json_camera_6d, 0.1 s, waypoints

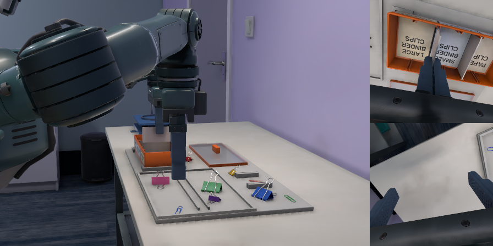R -11 61 774, 0 98 18, -4 -18 98, 110. L -70 17 1325, 0 98 18, -22 -18 96, 1. Base. Camera 1157, 0 -98 -18
{"right": {"position": [-0.011, 0.061, 0.774], "rotation": [-0.999, 0.006, -0.036, -0.037, -0.182, 0.983], "gripper": 0.110}, "left": {"position": [-0.070, 0.017, 1.325], "rotation": [-0.977, 0.038, -0.212, -0.215, -0.180, 0.960], "gripper": 0.001}, "base": [0.000, 0.000, 0.000]}

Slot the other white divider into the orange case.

{"right": {"position": [-0.011, 0.061, 0.774], "rotation": [-0.999, 0.007, -0.036, -0.037, -0.182, 0.983], "gripper": 0.110}, "left": {"position": [-0.071, 0.027, 1.328], "rotation": [-0.979, 0.039, -0.198, -0.202, -0.179, 0.963], "gripper": 0.000}, "base": [0.000, 0.000, 0.001]}
